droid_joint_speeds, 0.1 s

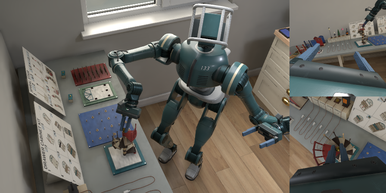R joints 92 33 -81 93 -115 74 49, 606 -105 242, 59 14 -79, 22 -97 -1, 14. L joints -17 30 69 123 112 -79 115, 319 435 287, 86 -51 -7, -49 -77 -41, 110. Torso joints 368. Base. Camera 1294 454 1411, -58 -38 -73, -58 82 4

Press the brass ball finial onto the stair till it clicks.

[-0.07, 0.01, -0.03, 0.03, -0.07, -0.05, 0.04, 1.00, 0.00, 0.00, -0.01, -0.01, 0.00, 0.00, -0.01, 0.00, 0.000, 0.000, 0.000, 0.00]
